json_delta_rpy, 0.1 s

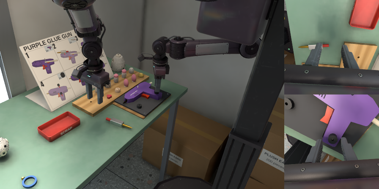R 341 -86 74, 0 0 -100, 58 -81 0, 40. L 427 244 144, 0 0 -100, 100 0 0, 42. Base. Camera -154 832 705, 44 -71 -55, -82 -56 6

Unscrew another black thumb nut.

{}
